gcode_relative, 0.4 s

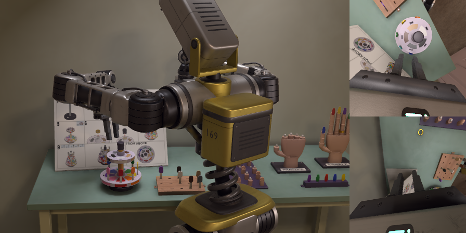R 500 -260 232, 0 0 -100, -98 20 0, 24. L 484 82 178, -17 -4 -99, -19 98 -1, 24. Base. Camera -931 851 774, 76 -57 -31, -59 -81 3

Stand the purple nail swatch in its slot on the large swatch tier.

T2 G91 G1 X-32.5 Y-72.1 Z-13.9 A0.0 B-0.2 C-17.6 S23.8
